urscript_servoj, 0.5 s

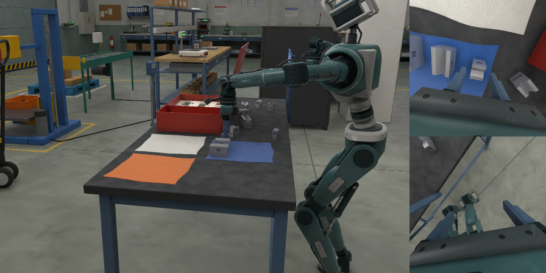R joints 126 96 -103 143 -73 107 -111, 240 -333 180, -1 0 -100, -33 -94 0, 110. L joints 99 72 -110 92 92 -78 34, 452 436 52, 1 0 -100, 25 -97 0, 52. Torso joints 384. Base. Camera -131 1938 503, 40 -87 -28, -91 -42 1
servoj([2.2048, 1.6765, -1.8023, 2.4935, -1.2732, 1.8628, -1.9320]) # right
rq_move(0) # right
servoj([1.7257, 1.2481, -1.9203, 1.6061, 1.6096, -1.3526, 0.6003]) # left
rq_move(135) # left
set_torso([0.384])
set_base([0.000, 0.000, 0.0000])

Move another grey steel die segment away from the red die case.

servoj([2.2047, 1.6770, -1.8024, 2.4929, -1.2735, 1.8630, -1.9331]) # right
servoj([1.7909, 1.4289, -1.8600, 1.9170, 1.4879, -1.3293, 0.5717]) # left
